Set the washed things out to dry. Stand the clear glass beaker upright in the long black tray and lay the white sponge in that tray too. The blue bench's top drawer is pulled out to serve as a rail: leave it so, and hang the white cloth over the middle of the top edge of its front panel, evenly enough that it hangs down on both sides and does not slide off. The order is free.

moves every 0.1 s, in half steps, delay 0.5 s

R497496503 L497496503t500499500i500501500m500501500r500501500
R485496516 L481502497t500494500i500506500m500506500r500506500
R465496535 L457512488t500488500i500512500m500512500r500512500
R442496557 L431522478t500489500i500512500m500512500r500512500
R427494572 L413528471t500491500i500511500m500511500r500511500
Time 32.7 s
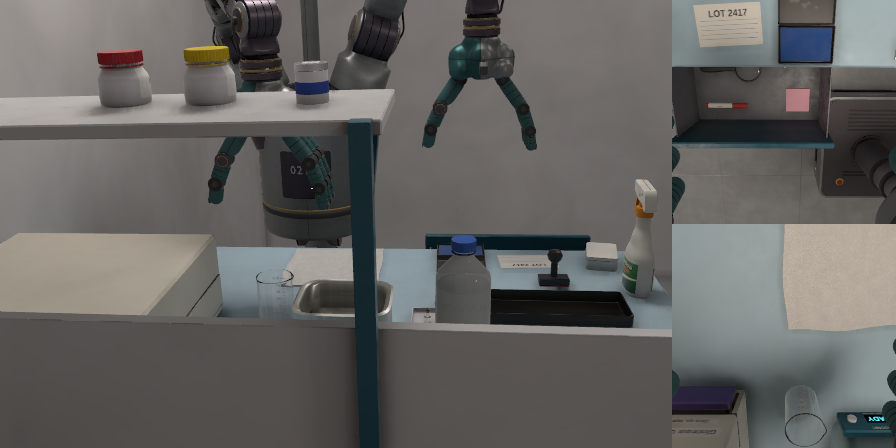C519 R460604599500600500599500485202t500381732i537616735m500616735r463616735e415469691 L580594661500600501401500515202t500620732i537383734m500383734r463383734e570431744

R420492580 L403532469t500493500i500511500m500511500r500511500
R421494582 L400534468498498501500t500494500i500511500m500511500r500511500
R423494581 L401536470t500494500i500511500m500511500r500511500
R423494581 L403536469t500493500i500511500m500511500r500511500
R421494582 L402534468t500492499i500511500m500511500r500511500
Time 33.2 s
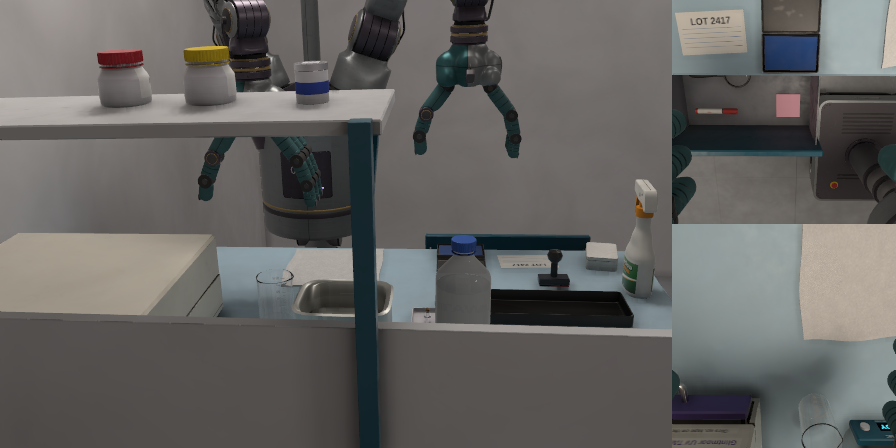C519 R449604610500600499599500485202t500381732i537616735m500616735r463616735e407461698 L568599656500600501401500514181t500607732i537398735m500398735r463398735e568433736

R418496581 L402532468496500502500t500491499i500511500m500511500r500511500
R420496580 L400532468t500491499i500512500m500512500r500512500
R420496580 L400534468t500490500i500512500m500512500r500512500
R424494578 L402534468t500490500i500512500m500512500r500512500
R426494575 L402534468496498502500t500489500i500512500m500512500r500512500e448534438
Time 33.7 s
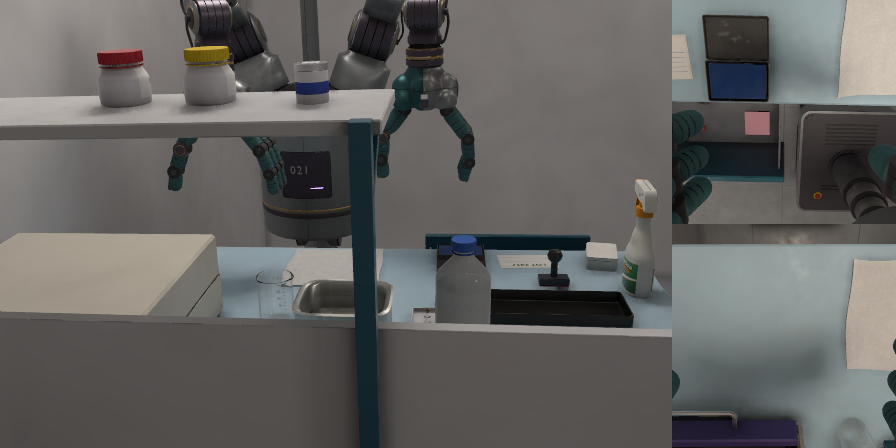C519 R428603631500600498599499485202t500381732i537616735m500616735r463616735e393449716 L542609647501600502401500513153t500596733i537415735m500415735r463415735e559438717

R439496565 L402534468t500489500i500512500m500512500r500512500e447536441
R455496547 L405534468t500489500i500511500m500511500r500511500e440538444
R475496527 L404534467497500503500t500489500i500505500m500505500r500505500
R490498511 L404534467t500489500i500504500m500504500r500504500
L407534469t500488500
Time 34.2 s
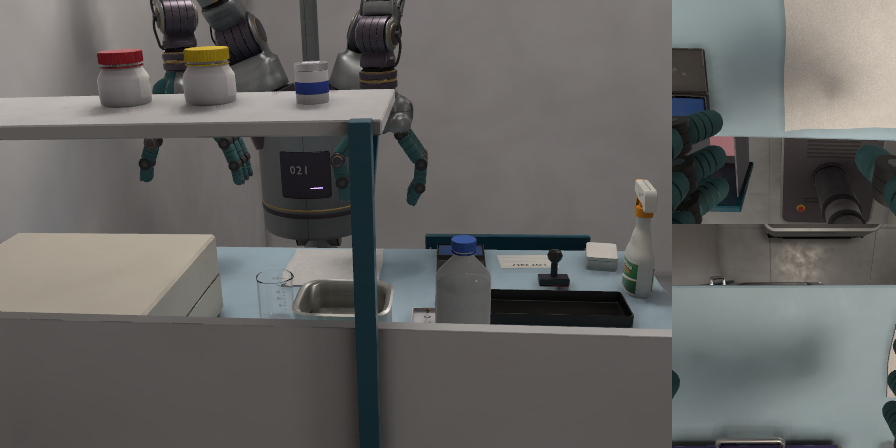C519 R407603652501600498599499485202t500381732i537616735m500616735r463616735e383441733 L515620637501600502401501512121t500583732i537433735m500433735r463433735e544445700

L414532469t500488500
L432528476496498502500t500497500i500503500m500503500r500503500
L457528487t500489499i500508499m500508499r500508499
L480520496t500497500i500501500m500501500r500501500
Lt500490499i500503500m500503500r500503500
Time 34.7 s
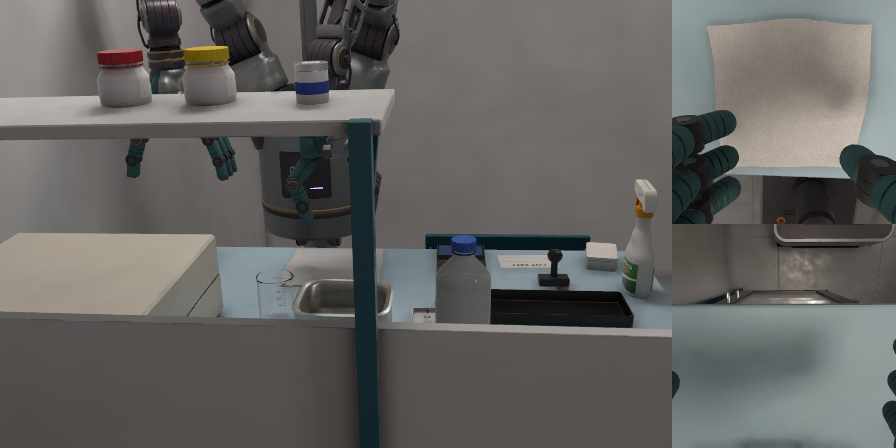C519 R400603658500600499599499484202t500381732i537616735m500616735r463616735e380440739 L489630628501600502401501512095t500567732i537443735m500443735r463443735e526456686

R503496503 Lt500501500i500496500m500496500r500496500
hold
L503498501
hold
R501496502
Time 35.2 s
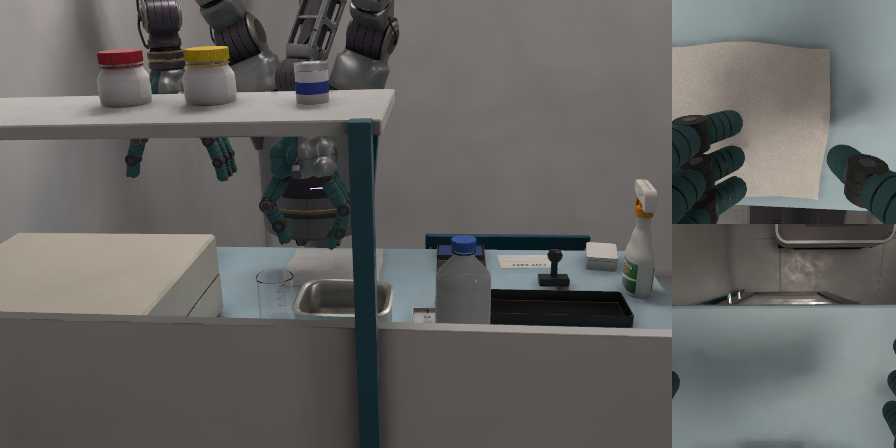C519 R400603658500600500599500484202t500381732i537616735m500616735r463616735e381440738 L478637624501600501401501511080t500556732i537448735m500448735r463448735e517462681

R502494504 L503494501
hold
hold
R503496501
hold
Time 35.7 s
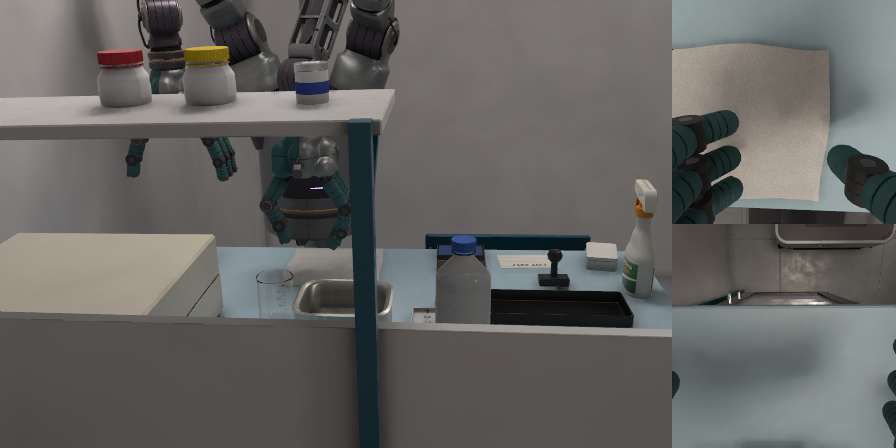C519 R400603658500600500599500484202t500381732i537616735m500616735r463616735e381440738 L478637624500600501401500511084t500558732i537445734m500445734r463445734e517461681

L502502504t500497500i500503500m500503500r500503500
L503518503t500495500i500505500m500505500r500505500
L506534504
L506546504t500495500i500505500m500505500r500505500
L505546502i500502500m500502500r500502500
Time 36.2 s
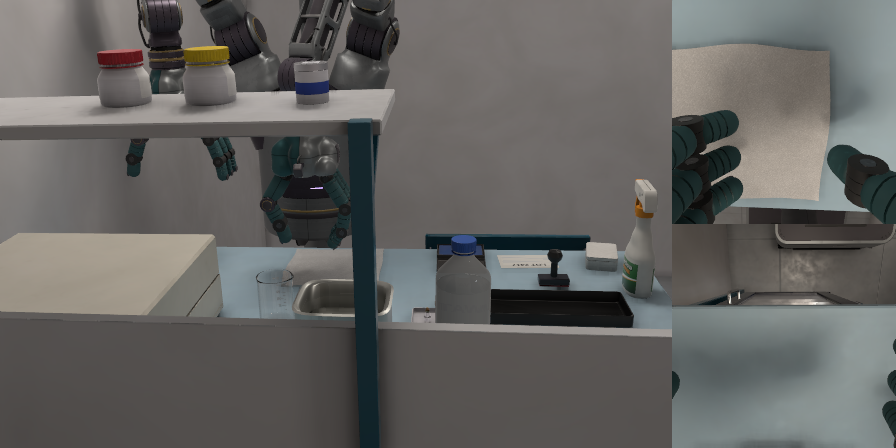C519 R400602659500600500599500484202t500381732i537616735m500616735r463616735e381440739 L478636624500600501401500511085t500558732i537445734m500445734r463445734e518461681

L505538502t500488498i500506499m500506499r500506499
L503526503t500497500i500502500m500502500r500502500
L501514502t500489498i500507499m500507499r500507499
L501504502t500504501i500499501m500499501r500499501
L501500502
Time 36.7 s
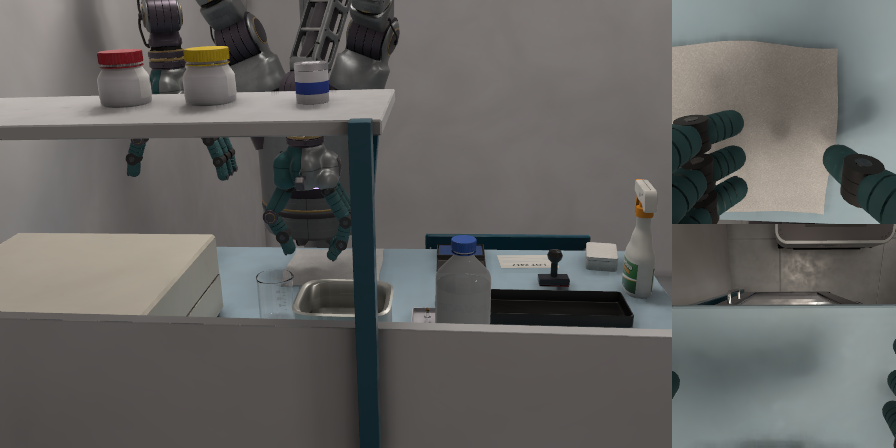C519 R400602658500600500599500484202t500381732i537616735m500616735r463616735e381440739 L479646624500600501401500511073t500552732i537451734m500451734r463451734e515467677

L501502502
L501502502
L501502502r500499500
Lt500503501m500498500
Li500498500r500498500
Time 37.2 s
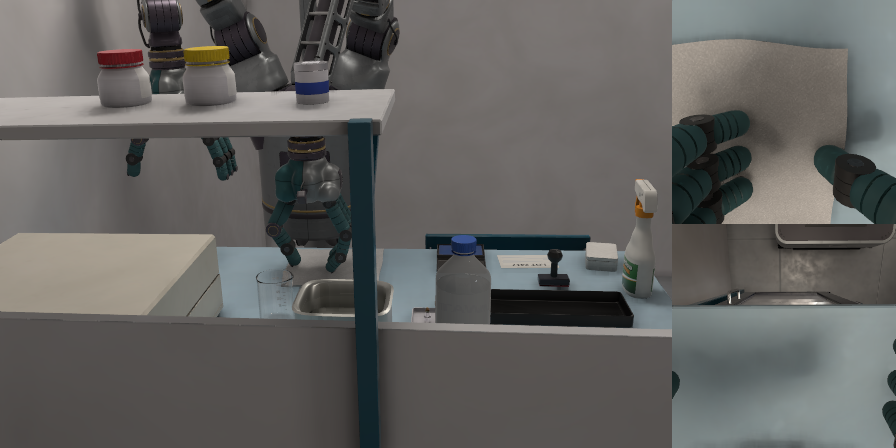C519 R400602659500600500599500484202t500381732i537616735m500616735r463616735e381439739 L479651624500600501401500511065t500547731i537454735m500454735r463454735e514470675

hold
Lm500498500
Lt500498500i500503500m500503500r500503500
Lt500495500i500505500m500505500r500505500
hold
L502502504t500495500i500505500m500505500r500505500
Lt500495500i500505500m500505500r500505500
Lt500495500i500505500r500505500
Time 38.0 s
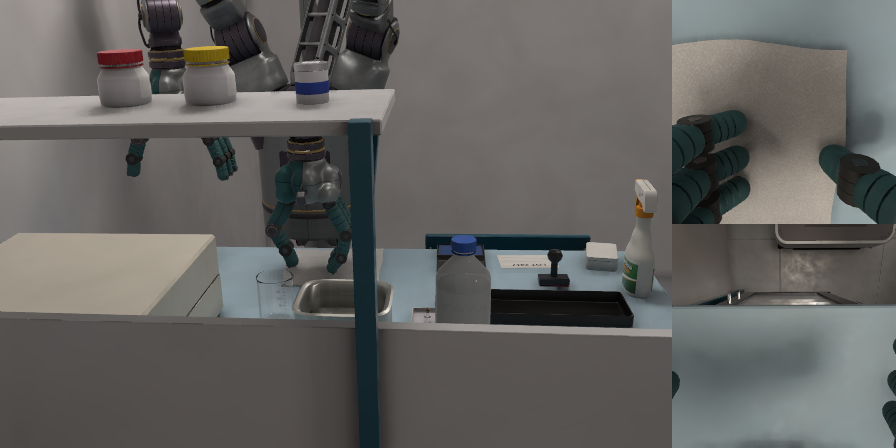C519 R400602659500600500599500484202t500381732i537616735m500616735r463616735e381440739 L479651624501600500401500511068t500549732i537453735m500453734r463452735e513470675

Lt500495500i500505500m500504500r500505500
Lt500495500i500504500m500504500r500505500
L503502501t500495500i500504500m500504500r500505500
Lt500495500i500504500m500504500r500505500
Lt500496500i500504500m500504500r500504500
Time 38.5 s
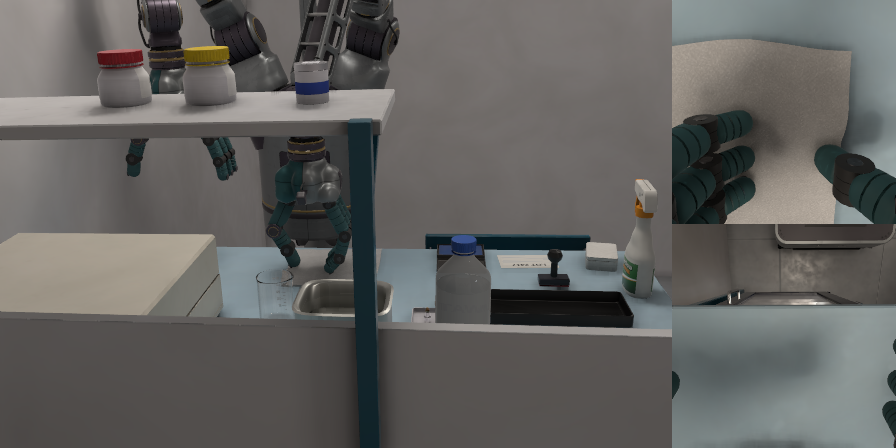C519 R400602659500600500599500484202t500381732i537616735m500616735r463616735e381440739 L479651624500600500401500511056t500544732i537459734m500459734r463459734e513470675

Lt500496500i500504500m500504500r500504500
Lt500496500i500504500m500504500r500504500
Lt500496500i500504500m500504500r500504500
Lt500496500i500504500m500504500r500504500
L502502504t500496500i500504500m500504500r500504500
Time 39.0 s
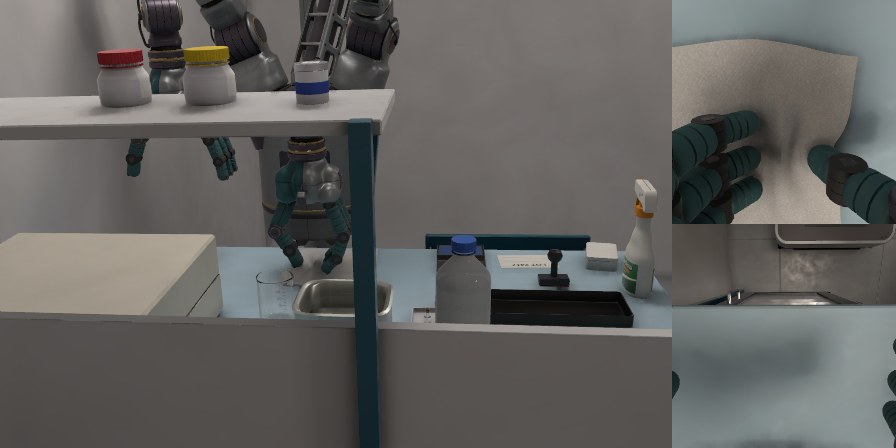C519 R400602659500600500599500484202t500381732i537616735m500616735r463616735e381440739 L479651624500600500401500511043t500537732i537466734m500466734r463467734e513470675

Lt500496501i500504501m500504501r500504501
Li500504501m500504501r500504501
Lt500496500i500504500m500504500r500505500
Lt500495500i500505500m500505500r500506500
Lt500495500i500505500m500505500r500506500
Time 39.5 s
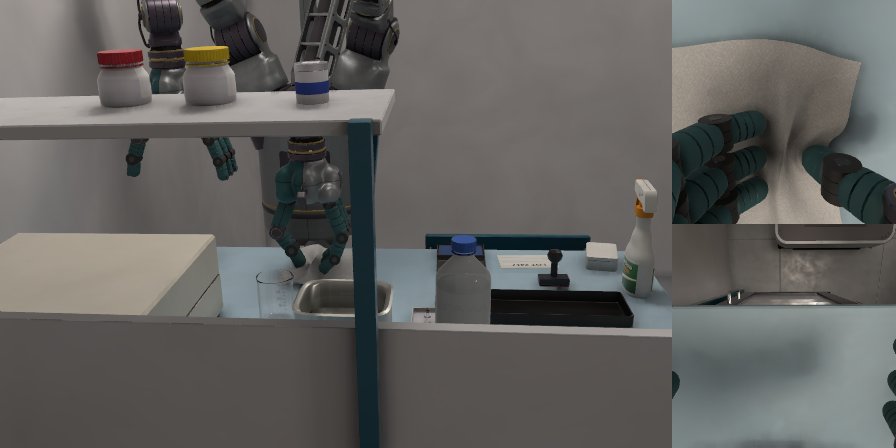C519 R400602659500600500599500484202t500381732i537616735m500616735r463616735e381440739 L479651624500600500401500511032t500532731i537471734m500471734r463472734e513470675

Lt500496500i500505500m500505500r500505500
Lt500496500i500505500m500505500r500505500
Lt500496500i500505500m500505500r500505500
Lt500496500i500505500m500505500r500505500
Lt500496500i500505500m500505500r500505500
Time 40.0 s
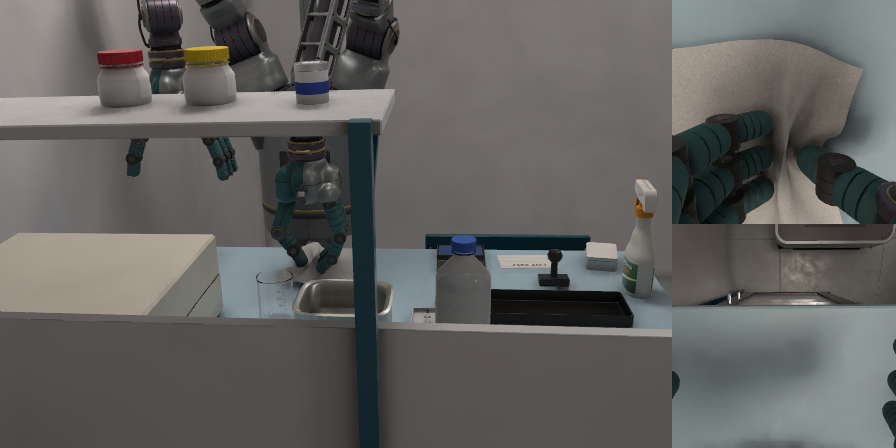C519 R400602659500600500599500484202t500381732i537616735m500616735r463616735e381440739 L479651624500600500401500511019t500526732i537478734m500478734r463479735e513470675

Lt500496500i500505500m500505500r500505500
Lt500496500i500505500m500505500r500505500
Lt500501500i500505500m500506500r500505500
Li500505500m500501499r500505500
Lt500498500i500500499m500503499r500501500
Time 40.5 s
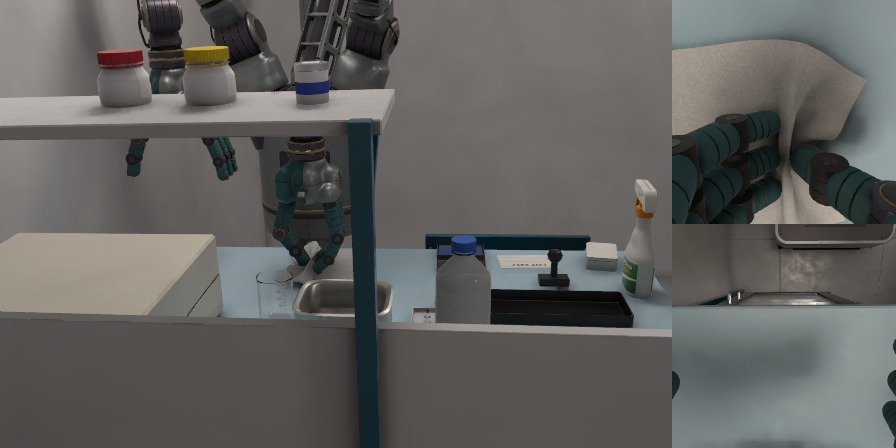C519 R400602659500600500599500484202t500381732i537616735m500616735r463616735e381440739 L479651624500600500401500511007t500521731i537485734m500485734r463486735e513470675

L501502502t500494498i500500499m500504498r500501499
Lt500491497i500501499m500506498r500502498
Lt500490496i500503499r500503498
hold
hold
